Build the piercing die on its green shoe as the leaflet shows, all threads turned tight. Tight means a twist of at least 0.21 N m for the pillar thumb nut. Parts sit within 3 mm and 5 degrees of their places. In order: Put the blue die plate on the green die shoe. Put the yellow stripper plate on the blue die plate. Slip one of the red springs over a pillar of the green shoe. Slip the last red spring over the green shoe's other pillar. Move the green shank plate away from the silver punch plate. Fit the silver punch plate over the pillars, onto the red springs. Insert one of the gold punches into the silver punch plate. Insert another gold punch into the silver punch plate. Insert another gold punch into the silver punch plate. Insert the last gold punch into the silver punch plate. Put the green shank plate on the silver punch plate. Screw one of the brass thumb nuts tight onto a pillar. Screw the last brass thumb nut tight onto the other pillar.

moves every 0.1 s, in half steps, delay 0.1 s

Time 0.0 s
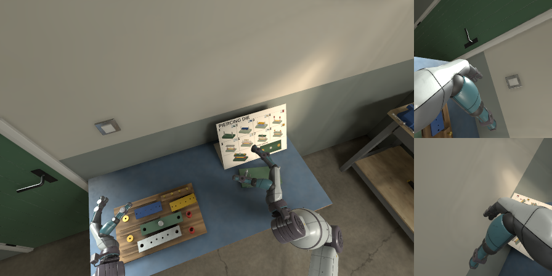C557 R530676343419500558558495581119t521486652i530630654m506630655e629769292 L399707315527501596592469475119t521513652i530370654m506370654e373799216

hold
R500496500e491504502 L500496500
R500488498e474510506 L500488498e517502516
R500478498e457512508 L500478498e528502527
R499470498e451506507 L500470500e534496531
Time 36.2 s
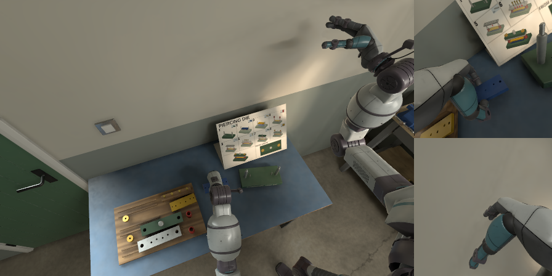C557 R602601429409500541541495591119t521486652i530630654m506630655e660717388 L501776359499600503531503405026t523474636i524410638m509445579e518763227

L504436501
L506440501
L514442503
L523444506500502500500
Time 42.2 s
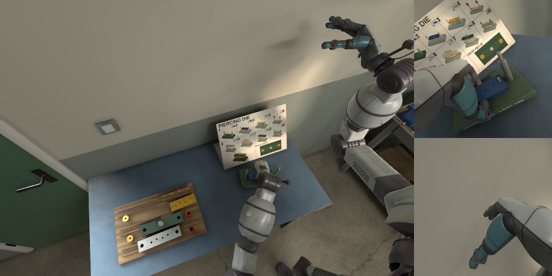C557 R602601429409500541541495591119t521486652i530630654m506630655e660717388 L565778374502600504510503401028t523475637i524408639m509445579e524760246

L500460500t498502504i499499503m500500501
L500468500t498504504i499496503m500501506
L500480500t499505503i499495503m500501509
Lm500501509
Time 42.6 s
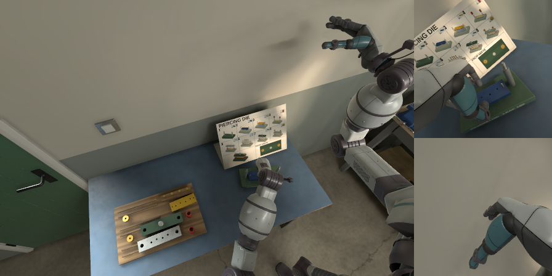C557 R602602429409500541541495591119t521486652i530630654m506630655e660717387 L565770374502600504510503401031t521477641i523406643m509446583e523758248

Lt500503501m500500507
Li500499500
Lt501502500i500499500m500499503
Lt502504502i500495503m499500506
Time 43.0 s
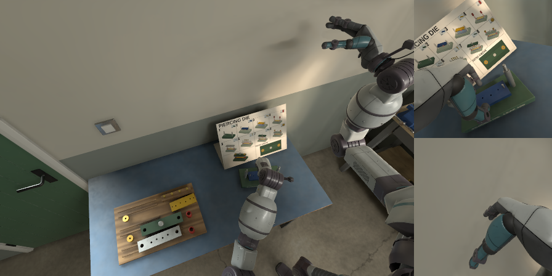C557 R602601429409500541541495591119t521486652i530630654m506630655e660717388 L565770374502600503510503401036t521481643i523403644m509446591e523758248

Lt503513508i503484509m498496526
Lt500523510i504478510m498470551
Lt498526507i509475506m500441554
Lt499519502i507487502m502430535
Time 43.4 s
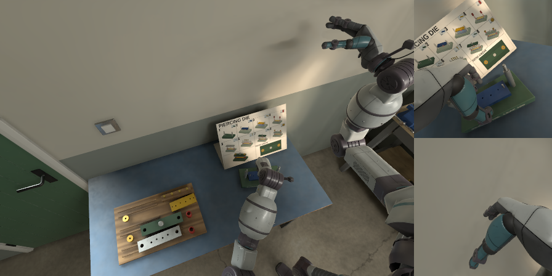C557 R602601429409500541541495591119t521486652i530630654m506630655e660717388 L565770374502600503510503401071t523499652i526383654m507433632e523758249

Li507492499m502457513
Lt500504499i503497499m501476501
hold
L496496499t499499500i500503501m500500499
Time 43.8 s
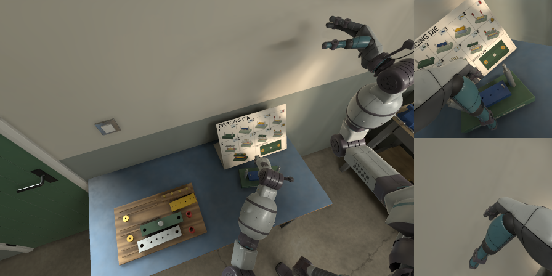C557 R602601429409500541541495591119t521486652i530630654m506630655e660717388 L565770374502600503510503401119t522513652i533371654m509374655e523758249

L482484496502500500500t499495501i500508501m500508499
L465472490504498501500t499492501m500510500
L432476482506496501500t500492501i500505500m500504500
L403488475508494502500t500494500i500504500m500503500e452490443
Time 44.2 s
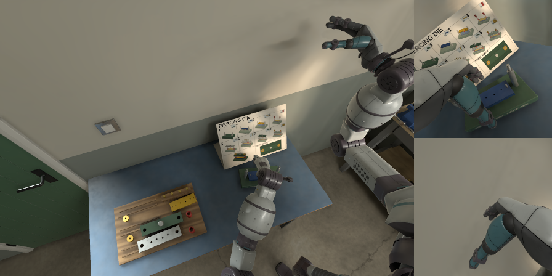C557 R602601429409500541541495591119t521486652i530630654m506630655e660717388 L560766373501600505510505401107t521507653i533379655m509380654e519757245

L388496469510492502500t500497501i500502500m500502500e449488430
L386496469510492502500t500489502i500506501m500508500
L388498469510492502500t500499500i501500500m500501500
L388498471510492502500t500492500i500503500m500503500
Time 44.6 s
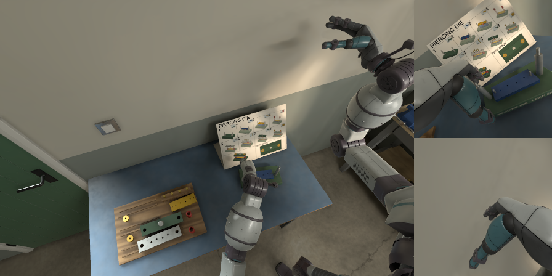C557 R601601429409500541541495591119t521486652i530630654m506630655e660717387 L537765367499599512515512402094t521499655i533383655m509385655e509754231

L390498470510492502500t500505498i500498499m500496500
L388496469510492502500t500504499
L388498469510492502500
L386496471510492502500
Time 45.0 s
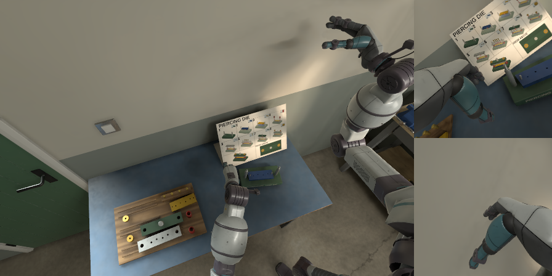C557 R602601429409500541541495591119t521486652i530630654m506630655e660717387 L515764361497598519520519404099t521501653i533382654m509382655e503752218

L388498471510492502500e468476443
L388498469510492502500e470476444
L388498469509492504500
L388496469509492504500
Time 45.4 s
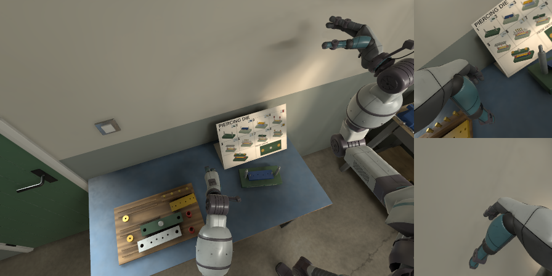C557 R602601429409500541541495591119t521486652i530630654m506630655e660717388 L492764356494597525525525407100t521502653i533382654m509382655e497747206

L390496472509492504500
L390498472509492504500
L390498470509492504500
L388496469509492504500
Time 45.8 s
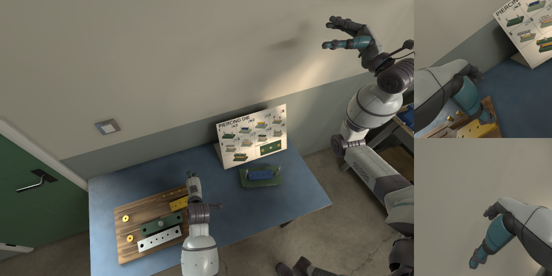C557 R602601429409500541541495591119t521486652i530630654m506630655e660717388 L469763350490595531529532410100t521502653i533382654m509381655e493743198

L388496471509492504500
L388496471509492504500
L390498472509492504500
L396500471509492504500
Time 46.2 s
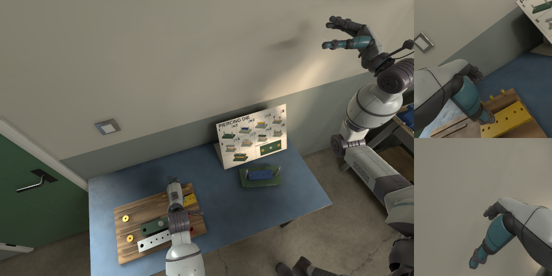C557 R602601429409500541541495591119t521486652i530630654m506630655e660717388 L446762344486592536533538414100t521502653i533382654m509381655e490738193

L421508479508494502500
L452516486506496501500
L479516495
L492508498
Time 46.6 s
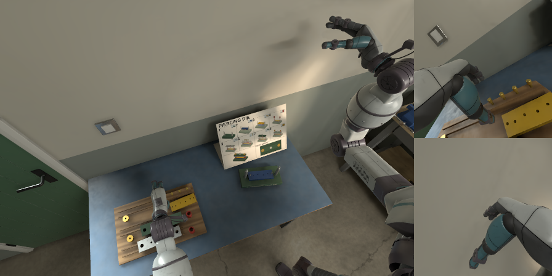C557 R602601429409500541541495591119t521486652i530630654m506630655e660717388 L431764341484590540535543417100t521502653i533382654m509381655e489737192

hold
hold
hold
hold
L500518500
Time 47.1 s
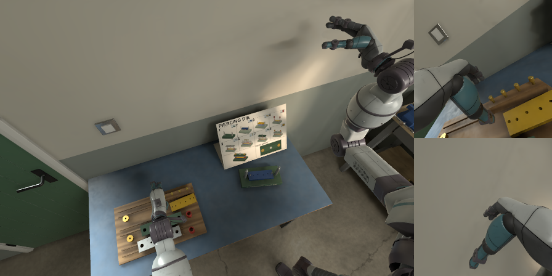C557 R602601429409500541541495591119t521486652i530630654m506630655e660717388 L431765341484590540535543417100t521502653i533382654m509381655e489737192

L502534499500500502500
L506540499
L508532502501500502500
L513520505
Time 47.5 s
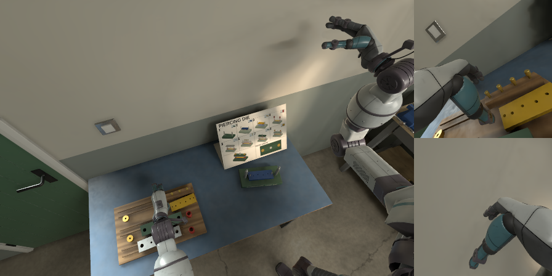C557 R602601429409500541541495591119t521486652i530630654m506630655e660717388 L431771341483590540535543417100t521502653i533382654m509381655e491739192

L519510507
L526498512
L532500514
L536502515
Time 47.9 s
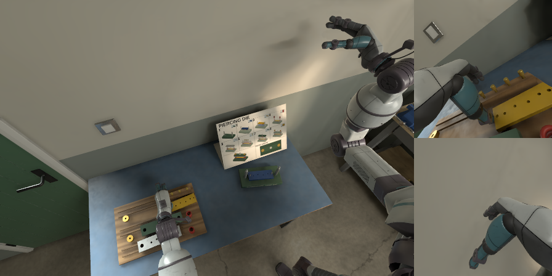C557 R602601429409500541541495591119t521486652i530630654m506630655e660717388 L436772342482590540535544417100t518502653i533382654m509381655e493742193

L538502515
L541500518t507501500e512516509
L539502518t508501501e514516510
L539502518t509501501e516518510
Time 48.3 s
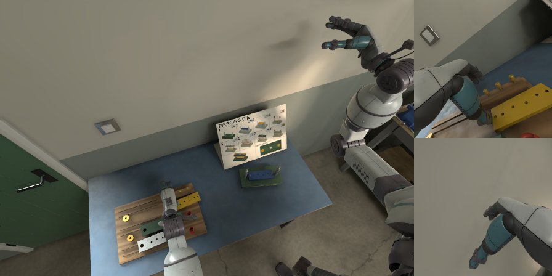C557 R602601429409500541541495591119t521486652i530630654m506630655e660717388 L443772345482590540534544417100t518502653i533382654m509381655e496745194

L539502518
L539504518t507501500
L539502518t507501500
L539502518t507501500
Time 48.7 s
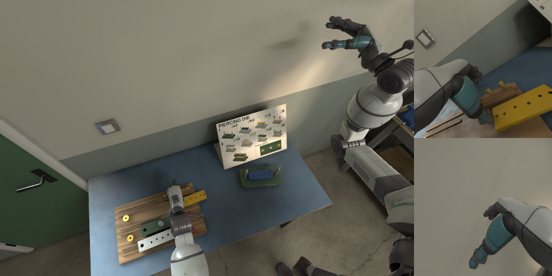C557 R602601429409500541541495591119t521486652i530630654m506630655e660717388 L450772348482590540534544417100t521502653i533382654m509381655e499748196

L539502519
L537502517t506501500
L532500514
L517484508
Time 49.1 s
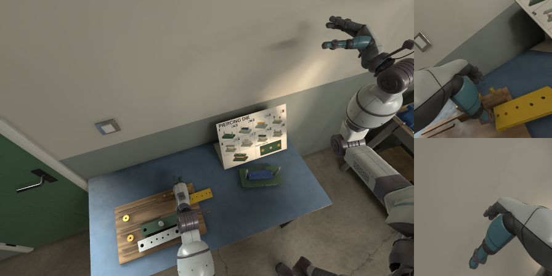C557 R602601429409500541541495591119t521486652i530630654m506630655e660717388 L457772351482590540534544417100t525502653i533382654m509381655e502751198

L505464503500498498500t500499500i500503500m500502500
L511450496492498498500t496494500i500506500m500505500
L532460495481498495500t495491500i500509500m500508500
L554478497470498495500t496489500i500511500m500510500
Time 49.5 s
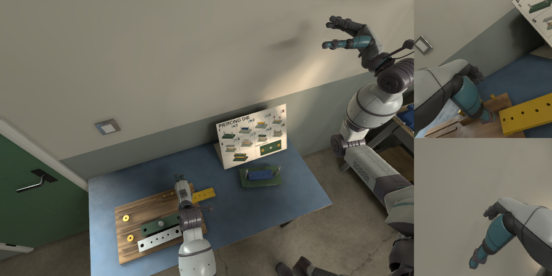C557 R602601429409500541541495591119t521486652i530630654m506630655e660717388 L461765351483592534536538415091t523498653i533387654m509386655e500750201

L566494497465498494500t498489500i500511500m500511500
L571506496461498493500t499490500i500506500m500511500
L568506498461498493500t500497500i500505500m500505500
L562516498465498492500t500498500m500503500
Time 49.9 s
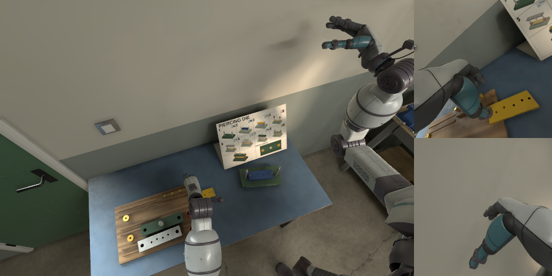C557 R602601429409500541541495591119t521486652i530630654m506630655e660717388 L474765349487599510539514409068t521486653i533397654m509398655e498747210

L552528498469500493500i500502500
L533538498481500495500t501490499i500505500m500506499
L515540499t500499500i500501500m500501500
L504530499t500496500i500503500m500502500
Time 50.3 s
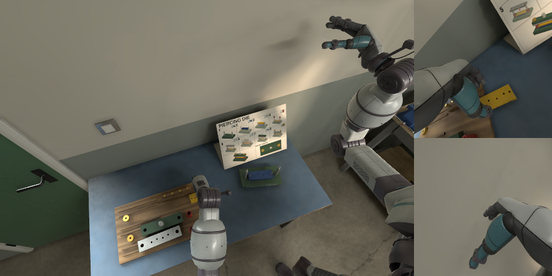C557 R602601429409500541541495591119t521486652i530630654m506630655e660717388 L482771348490599496540500408059t522481653i533402654m509402654e499748216

L502514499t500503500i500498500m501498500
hold
L500502500t500502500
Lm500499500
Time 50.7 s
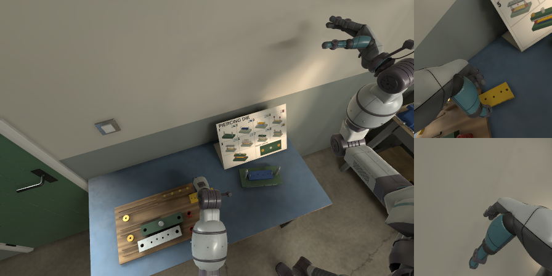C557 R602601429409500541541495591119t521486652i530630654m506630655e660717388 L482773348490599496540500408063t522484653i533400654m509400654e499749216

hold
hold
L504512499500506500500e496496493
L507522498499510498500
L505528495499508498500
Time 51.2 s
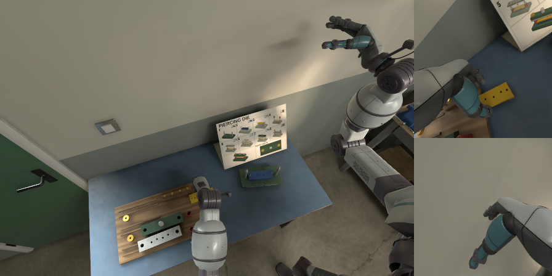C557 R602601429409500541541495591119t521486652i530630654m506630655e660717388 L483775348490599496537500407064t521484653i533400654m509400654e499748215

L500528498500504498500
L499528498
L498524500
L498514500
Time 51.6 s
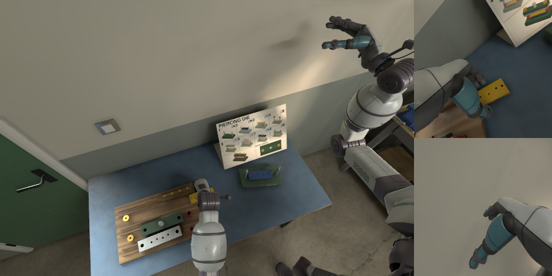C557 R602601429409500541541495591119t521486652i530630654m506630654e660717388 L483780348491600496535499406064t521484653i533400654m509400654e500749213

hold
hold
Lt500498500i500502500m500501500
Lt500494500i500505500m500505500
Lt500491500i500508500m500508500
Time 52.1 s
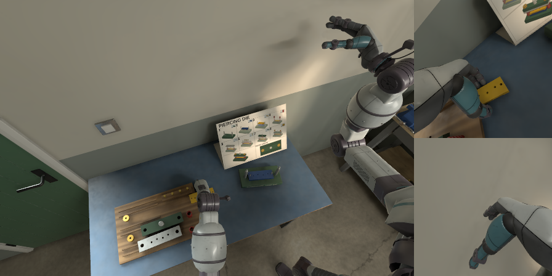C557 R602601429409500541541495591119t521486652i530630654m506630655e660717388 L483782347491600496535499406063t521484653i533401654m509400654e500750213

Lt500489500i500510500m500511500
Lt500490500i500510500m500511500
Lt500494499i500502500m500502500
Lt501481495i499507498m499507497
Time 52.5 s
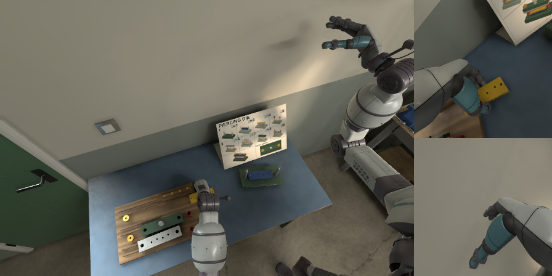C557 R602601429409500541541495591119t521486652i530630654m506630655e660717388 L483781348491600496535499406046t521476654i534410655m509410655e500750213

Lt503467491i499513497m499512495
Lt503466490i499515496m499515494
Lt503465490i499519496m499518495
Li498519496
hold
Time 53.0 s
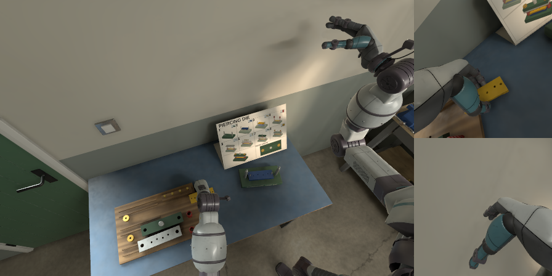C557 R602601429409500541541495591119t521486652i530630654m506630655e660717388 L483782348491600496535499406044t521474653i533410654m509410654e500750213

hold
L500480500
L502462500
L501444502
L506440501
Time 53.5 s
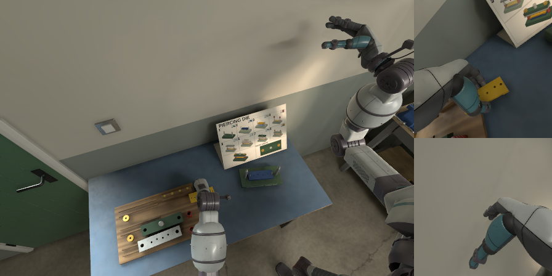C557 R602601429409500541541495591119t521486652i530630654m506630655e660717388 L483776348491600496535499406044t521474653i533410654m508410654e499748214

L510440502
L515442506
L519446507
L527448508
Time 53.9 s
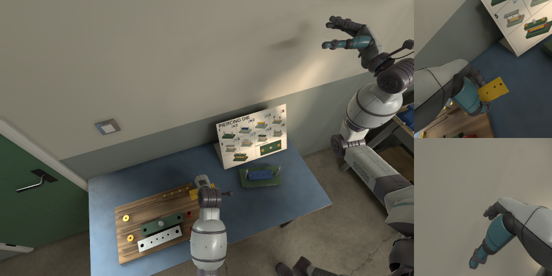C557 R602601429409500541541495591119t521486652i530630654m506630655e660717388 L485764349491600496535500406044t521474653i533410654m508410654e497746218

L536452511498502500500
L548450516500504498500
L567452522501508496500
L586458527501510496500
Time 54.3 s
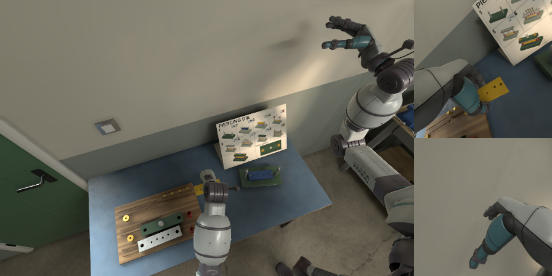C557 R602601429409500541541495591119t521486652i530630654m506630655e660717388 L495755351492600497532499405044t521474653i533410654m508410654e497745224

L599464534501512496500e512500552
L603472535501510496500
L603476533501510496500
L603476533501510496500
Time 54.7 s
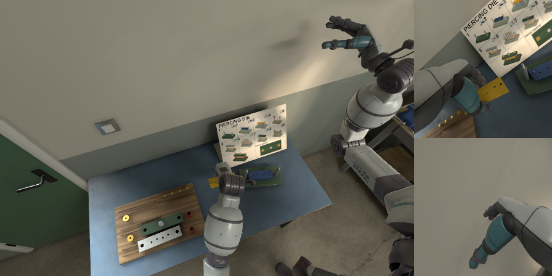C557 R602601429409500541541495591119t521486652i530630654m506630655e660717388 L516749358495600498525499403044t521474653i533410654m508410654e501746235

L603474533501510496500
L603476533501510496500
L603478533499510496500
L603478533501510496500e528494562
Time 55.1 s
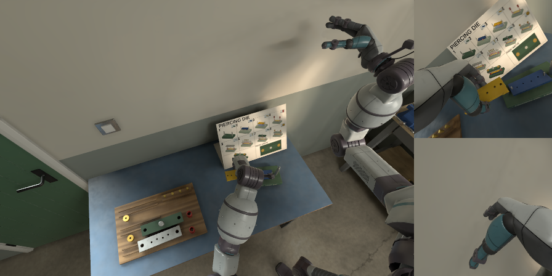C557 R602601429409500541541495591119t521486652i530630654m506630655e660717388 L537745365497600499518499402044t521474653i533410654m508410654e507747247

L603484533501510496500e507474557
L599494532501510496500e506476551
L586512527501510496500e522496538
L571532521501508496500e534516522
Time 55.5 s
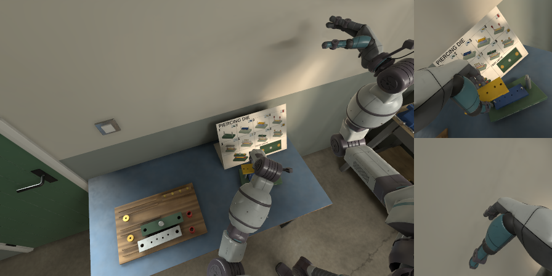C557 R602601429409500541541495591119t521486652i530630654m506630655e660717388 L557744372499600499511499401044t521474653i533410654m508410654e511743258

L550550516501504496500e530524503
L535558510
L519566505
L510568502
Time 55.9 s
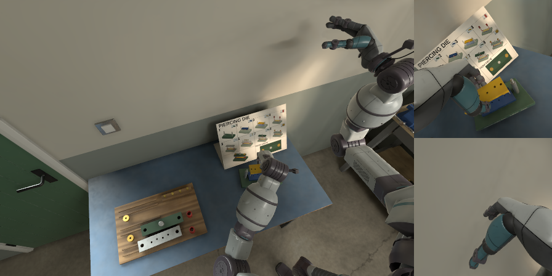C557 R602601429409500541541495591119t521486652i530630654m506630655e660717388 L565756374500600499509499400044t521474653i533410654m508410654e516749257

L502560500
L500548498
L500526498
L500510500
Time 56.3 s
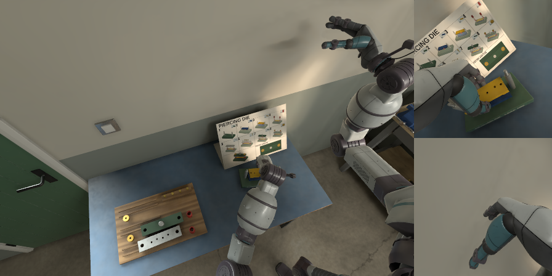C557 R602601429409500541541495591119t521486652i530630654m506630655e660717388 L566767374501600499509499400044t521474653i533410654m508410654e518753253

hold
hold
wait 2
L500500500
L500506500
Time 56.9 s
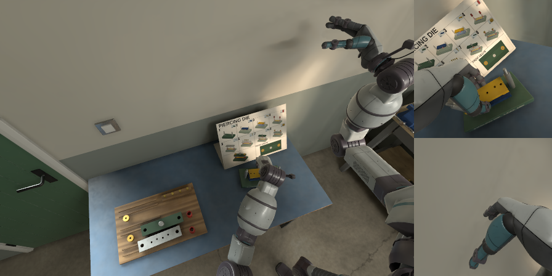C557 R602601429409500541541495591119t521486652i530630654m506630655e660717388 L565767374501600499509499400044t521474653i533410654m508410654e519753253

L500510500
L498510500500500502500
L500508500
L500508500
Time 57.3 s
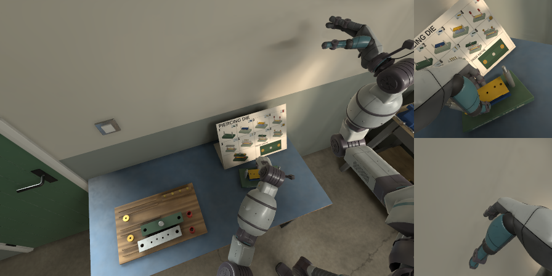C557 R602601429409500541541495591119t521486652i530630654m506630655e660717388 L565770374500600499509499400044t521474653i533410654m508410654e519753252

L500510500
L500510500
L500510500
L500508500
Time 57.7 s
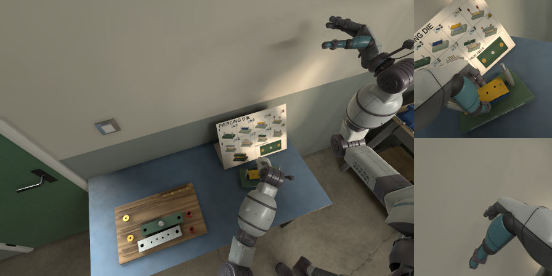C557 R602601429409500541541495591119t521486652i530630654m506630655e660717388 L565772375500600499509499400044t521474653i533410654m508410654e519754251

L499504498
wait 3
L500498500
hold
hold
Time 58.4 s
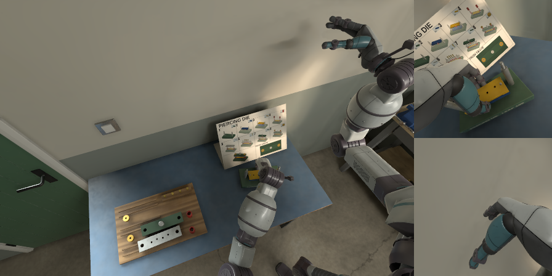C557 R602601429409500541541495591119t521486652i530630654m506630655e660717387 L565773374500600499509499400044t521474653i533410654m509410654e519754251

hold
L500500500t501478495i499511498m500510497
Lt500496500i500502500m500502500
Lt500501500i500499500m500499500
hold
Lt500500499i500499500m500499500
Lt500500499i500499500
Lt500503500i500496500m500496500
Lt500506500i500494500m500494500
Lt500505501
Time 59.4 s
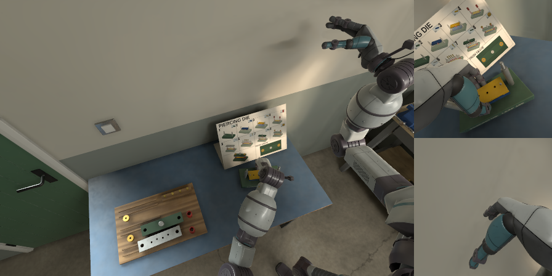C557 R602601429409500541541495591119t521486652i530630654m506630655e660717388 L565773374500600499509499400052t521478653i533406655m509406655e520755251

Lt500502500i500499500m500499500
L500490500t500501500i500499500m500499500
L500466500
L497436497
